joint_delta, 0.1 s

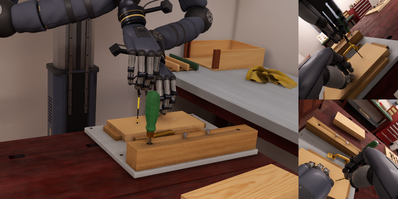R joints 25 17 -56 110 -2 -90 61, 463 -32 120, 0 1 -100, 100 -6 0, 0, tips 13 46 121, 21 52 125, 4 54 124, -12 57 121, -30 55 110. L joints 8 25 -61 103 -32 -47 64, 431 10 37, 36 -13 -92, -87 32 -38, 1, tips 16 -39 124, 21 -56 125, 4 -56 125, -13 -56 121, -28 -58 109. Torso joints 915. Base. Camera 1334 -536 391, -82 49 -29, 49 87 7

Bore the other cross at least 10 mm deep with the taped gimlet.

R511513500514527513465538t502472503i499521500m500518501r499514501l500519500 L499499499489499504503513t500514504i500500500m500500499l500500500 B500500500
